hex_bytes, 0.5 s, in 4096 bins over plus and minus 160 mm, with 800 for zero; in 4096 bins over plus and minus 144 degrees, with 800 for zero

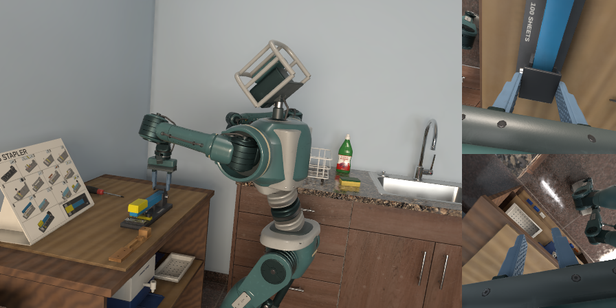R 27 397 1832, -1 100 0, 74 0 -68, 37. L -251 473 1613, 0 100 0, -97 0 23, 49. Base. Camera 577, 2 19 98, 100 -9 0

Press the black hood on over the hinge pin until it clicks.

800800800800800800A907FA818892800800800A4E800800800
